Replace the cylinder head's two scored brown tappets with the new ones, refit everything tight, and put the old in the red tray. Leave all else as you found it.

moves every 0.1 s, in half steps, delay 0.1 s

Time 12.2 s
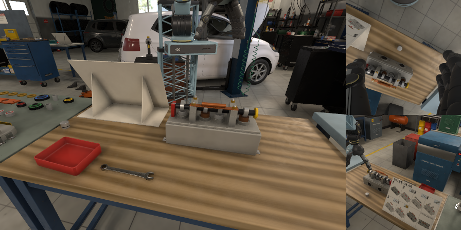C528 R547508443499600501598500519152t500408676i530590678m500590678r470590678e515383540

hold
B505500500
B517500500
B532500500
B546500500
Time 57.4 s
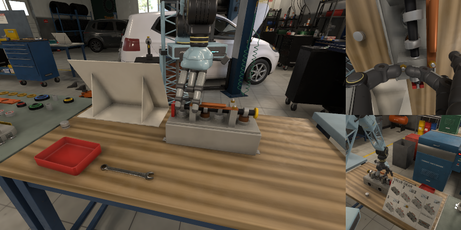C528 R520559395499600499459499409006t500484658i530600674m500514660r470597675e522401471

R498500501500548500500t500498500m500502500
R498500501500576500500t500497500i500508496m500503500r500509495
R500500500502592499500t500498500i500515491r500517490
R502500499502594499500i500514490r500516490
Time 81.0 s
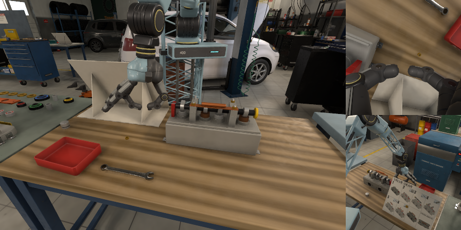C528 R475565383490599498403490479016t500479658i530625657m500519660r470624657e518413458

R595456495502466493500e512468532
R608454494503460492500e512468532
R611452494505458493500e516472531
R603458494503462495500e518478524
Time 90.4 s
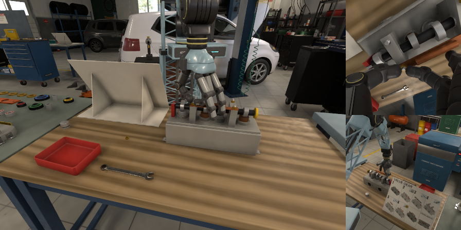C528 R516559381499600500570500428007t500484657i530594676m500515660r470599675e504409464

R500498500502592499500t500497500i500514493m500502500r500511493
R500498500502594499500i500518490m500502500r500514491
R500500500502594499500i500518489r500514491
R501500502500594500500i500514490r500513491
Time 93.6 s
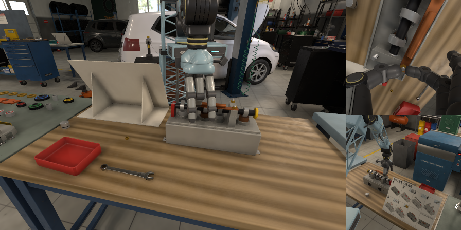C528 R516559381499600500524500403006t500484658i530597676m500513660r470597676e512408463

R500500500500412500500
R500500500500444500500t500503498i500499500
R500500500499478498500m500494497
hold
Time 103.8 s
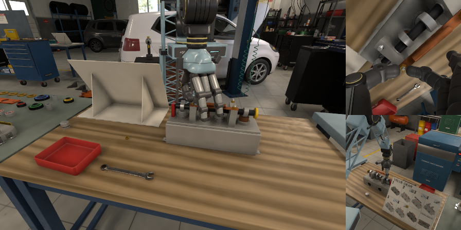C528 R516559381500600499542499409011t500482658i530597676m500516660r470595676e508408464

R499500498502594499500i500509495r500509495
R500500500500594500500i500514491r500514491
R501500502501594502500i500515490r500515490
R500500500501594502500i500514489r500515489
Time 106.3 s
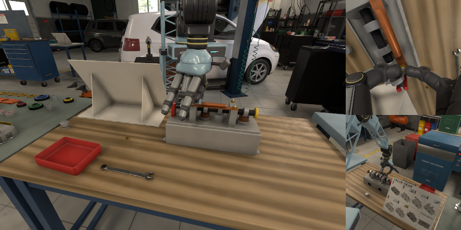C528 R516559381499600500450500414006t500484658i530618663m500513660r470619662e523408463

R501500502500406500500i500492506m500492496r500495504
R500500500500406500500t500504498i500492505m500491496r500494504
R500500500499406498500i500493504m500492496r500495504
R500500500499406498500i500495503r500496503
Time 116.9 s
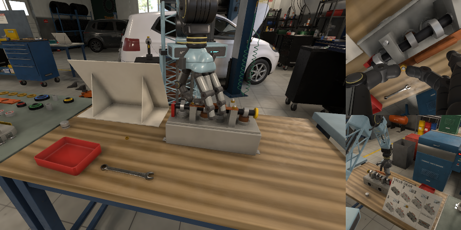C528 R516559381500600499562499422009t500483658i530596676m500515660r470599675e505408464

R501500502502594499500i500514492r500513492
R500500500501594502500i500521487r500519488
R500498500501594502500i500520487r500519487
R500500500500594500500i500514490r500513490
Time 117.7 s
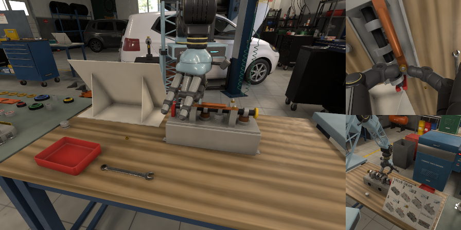C528 R516559381499600500438500422013t500481657i530620661m500517660r470624658e524408463

R498500501500588500500i500503497r500502498
R500500500500556500500r500504496
R500500500500522500500i500503497
Ri500503497
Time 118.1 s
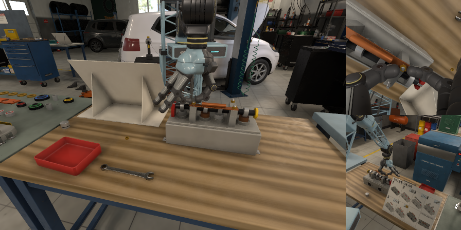C528 R517559381500600500405500469013t500481657i530618663m500517660r470622660e532408463

Ri500503497r500503497
Rt500502500i500508493m500498500
R500500500500498500500t500501500m500499500
Rt500503499i500507494m500495498r500502498
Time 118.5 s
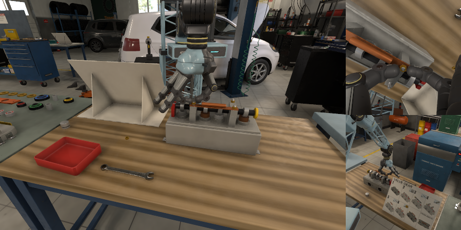C528 R516559381500600500405500470013t500481657i530616664m500517660r470621660e532408463

R500500500500498500500t500501500i500505496m500499500r500504496
R500500500500498500500r500504496
R500500500500494500500t500502499i500501499m500497499r500503497
R500500500500484500500i500498502m500496498r500501499
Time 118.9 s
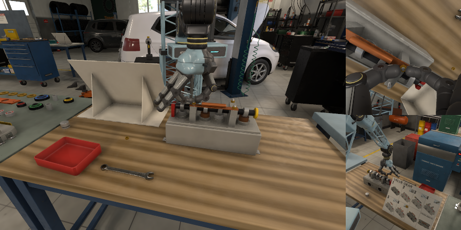C528 R516559381500600500405500469008t500483657i530623659m500514659r470620661e532409462

R500500500500456500500t500502499i500496503r500501499
R500500500500426500500i500496503m500496499r500501499
R500500500500408500500t500503499i500496503m500495498r500501499
R501498502500404500500i500493505r500500499
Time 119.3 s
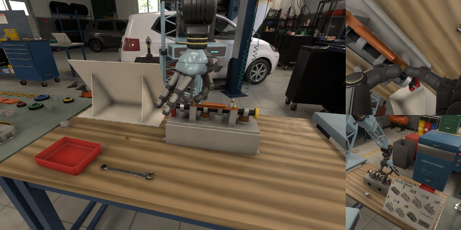C528 R516559381499600500418500443007t500483657i530620661m500513659r470618663e528408463

R501500502498404501500t500504498i500492506m500494497r500499500
R501500502498406501500t500504498i500492506m500493497
R500500500500406500500t500505498i500492505m500492496r500501499
R498500501500406500500i500493504m500491496r500502499
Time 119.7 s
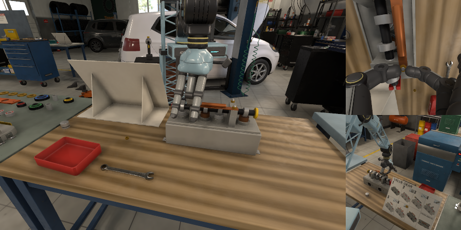C528 R516559381499600500465499406006t500484657i530613666m500513659r470612667e520407463

R498500501500406500500t500506497i500494504m500490495r500501499e444502503
R498500501500406500500i500492504r500500499
R498500501500406500500i500492504m500490495r500498501
R498500501500412500500m500491496r500493504
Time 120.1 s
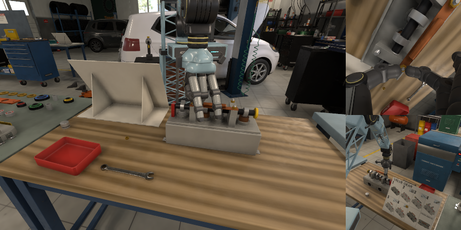C528 R516559381499600500540500408006t500484657i530603672m500513660r470610668e510408464

R498500501500442500500t500505498i500495502r500492505
Rt500504498m500492496r500492505
Rr500494503
Ri500499501m500493497
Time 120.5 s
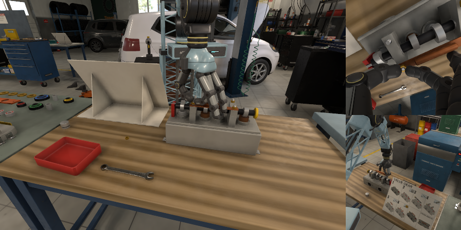C528 R516559381499600499575500433006t500484658i530596675m500513660r470603673e504409464

Rt500502499m500495498r500499500
Rt500501499m500498499r500502499
R500500500500502500500t500499500i500500499m500501500
R500500500500508500500
R500500500500518500500t500498500i500501499m500501500r500501500
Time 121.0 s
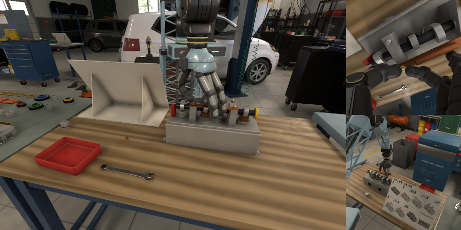C528 R516559381499600499574500433006t500484658i530595676m500514660r470601674e504409464

R500500500500546500500t500498500i500501500m500502500
R500500500500576500500t500497500m500503500
R500500500502592499500m500502500
R500500500502596499500i500506497r500505497
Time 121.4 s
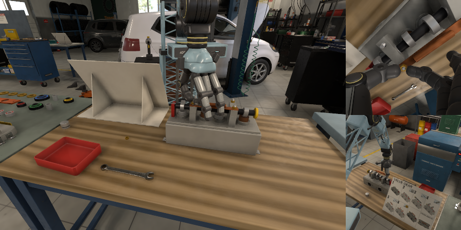C528 R516559381499600499550500413010t500482658i530596675m500516660r470602673e508408464

R500500500500594500500i500517490r500512492
R500500500500594500500i500520488r500517488
R500500500500594500500i500518488
R499500498500594500500i500513491r500511491
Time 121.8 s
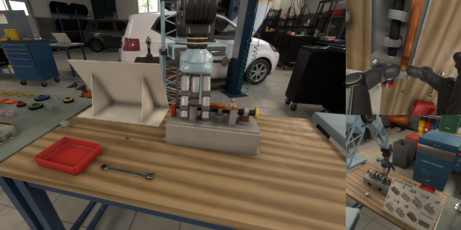C528 R516559381499600500484500401012t500481657i530610667m500517660r470613667e517407463

R500500500500594500500
R501500502500594500500i500504497r500505496
R500500500500594500500
R500500500500588500500i500501499
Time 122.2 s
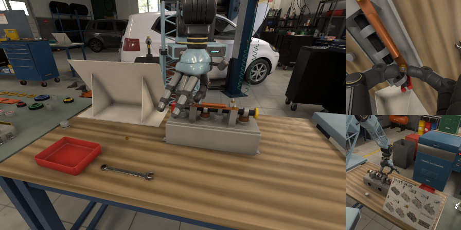C528 R516559381499600500425500433013t500481657i530624658m500517660r470624658e527408463

R500500500500556500500
hold
R497500500500502500500
Ri500502498
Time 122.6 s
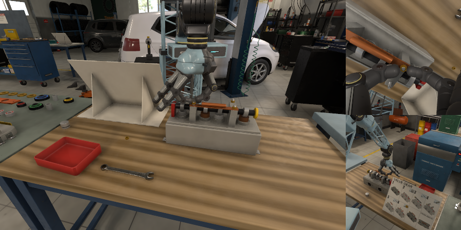C528 R516559381500600500405500470013t500481657i530623658m500517660r470625657e532408463

Rt500502500m500498500
Rt500501500i500502498m500499500
R500500500500498500500t500503499i500501499m500495498r500499501
Rt500501500i500502498m500499500r500500499
R500500500500498500500
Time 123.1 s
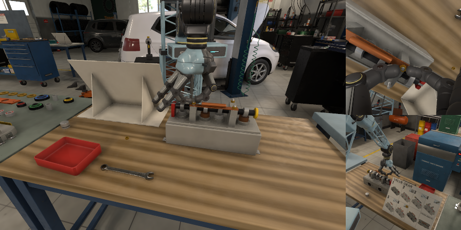C528 R516559381500600500405500469010t500482657i530622659m500515660r470625657e532408462

R500500500500494500500t500502499i500501499m500497499r500499501
R500500500500484500500t500503499i500499500m500495498r500499500
R500500500500456500500i500498501m500496498r500499500
R500500500500426500500i500499501r500498501
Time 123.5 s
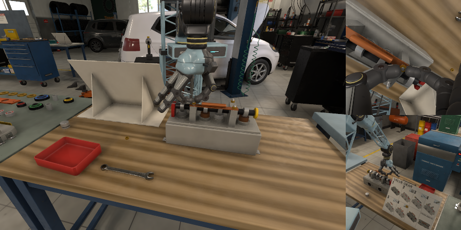C528 R516559381500600500406500466007t500483657i530621660m500513659r470621661e531408462

R501500502500408500500t500503499i500501499m500496498r500494504
R501500502498404501500i500502499m500495498
R500500500498404501500t500504498i500499500m500494497r500495504
R500498500500406500500i500497502m500493497r500496503
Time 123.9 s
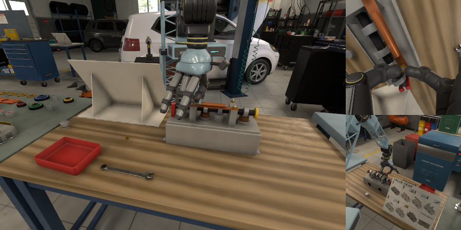C528 R516559381499600500436500423006t500484657i530617663m500513659r470616663e524408463

R500500500500406500500t500505498i500497502m500492497r500495504e447500503
R498500501500406500500i500499500m500491496r500493505
R498500501500406500500t500506497i500501499m500490496r500492505
R498500501500406500500i500501499m500490495r500492505
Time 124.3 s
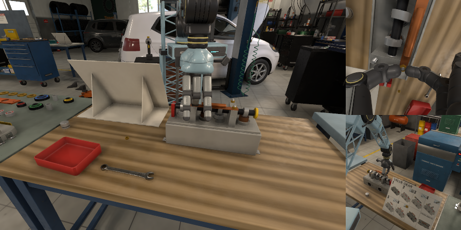C528 R516559381499600500507500400006t500484658i530609669m500513660r470610668e514407463

R498500501500406500500i500502499m500491496r500492504
R498500501500412500500t500505497i500502499m500492496r500493504
R500500500500444500500t500504498m500493497r500494503
R500500500500478500500i500501499r500495502
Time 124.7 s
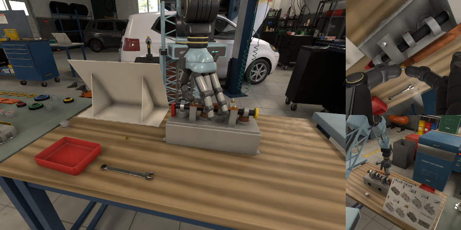C528 R516558381499600499567500426006t500484658i530607671m500513660r470600674e506408464

Rm500494497
Rt500503498
Ri500499501m500496498
Rt500501499m500499499
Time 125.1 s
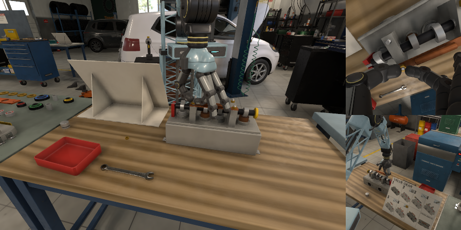C528 R516558381499600499574500433006t500484658i530608670m500513660r470595676e504409464

R498500501500502500500t500499500i500499500m500501500r500501500
R498500501500508500500
R500500500500518500500t500498500i500501499m500501500
R500502500500546500500t500498500i500504498m500501500
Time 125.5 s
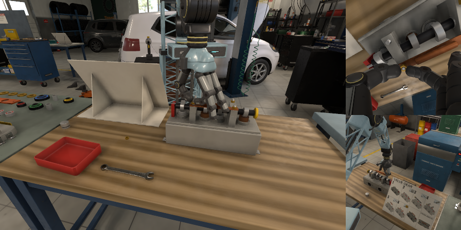C528 R516558381499600499572500430007t500484658i530603673m500514660r470596676e504408464

R500502500500576500500t500497500i500504498m500503500r500501499
R501500502500592500500i500511492r500510494
R500498500500596500500i500506496
R500498500502594499500i500510493r500515491
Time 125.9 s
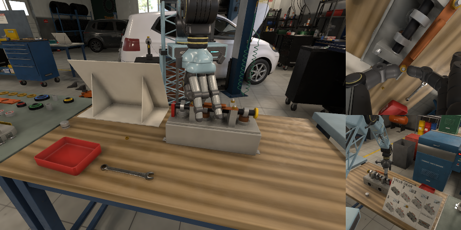C528 R516559381499600500526500403013t500481658i530608671m500517660r470601673e511408464

R500500500502594499500i500508494r500516490
R500500500500594500500i500511491r500514490
R500500500500594500500i500509492r500511492
R500500500500594500500i500509492
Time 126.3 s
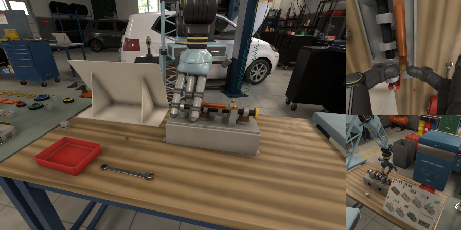C528 R516559381499600500459500409013t500481658i530616665m500517660r470619662e520407463

R500500500500594500500i500509492r500504497
R500500500500594500500i500509492
R500500500500588500500i500505496e534504497
R500500500500556500500i500504496
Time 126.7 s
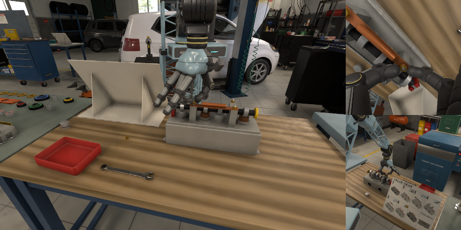C528 R516558381500600501411500454013t500481658i530623659m500517660r470624657e529408463

Ri500502498
R500500500i500501499
hold
Rt500502500m500498500
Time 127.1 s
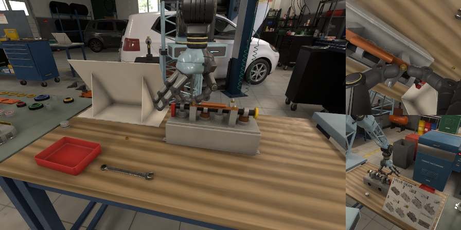C528 R516558381500600501405500470013t500481658i530625657m500517660r470624657e532408463

Rt500505500m500495500
Rt500503499i500498502m500495498r500499501
Rt500500501i500499500m500499500r500500499
R500500500500498500500t500499500
R500500500500494500500t500502499i500498501m500496499r500498502
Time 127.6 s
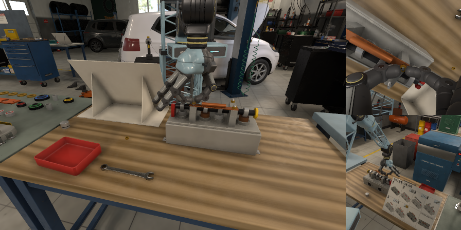C528 R516558381500600501405500469007t500483657i530624658m500513659r470624658e532408462

R500500500500484500500i500497503r500497503
R500500500500454500500i500497503r500495505
R501500502500424500500t500503499i500496504m500496498r500495504
R501500502500408500500i500493505r500496503
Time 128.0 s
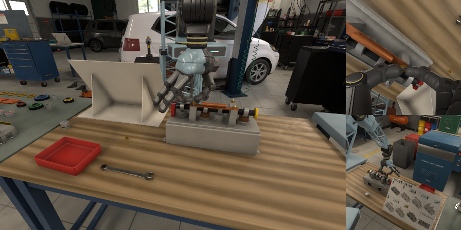C528 R516558381500600501411500455006t500483657i530621660m500513660r470621660e530408463

R501500502498406501500i500493505
R501500502498406501500i500494504m500494498r500495503
R500500500500406500500i500494504m500494497r500493505
R498500501500406500500t500503498i500494504m500493497r500492505
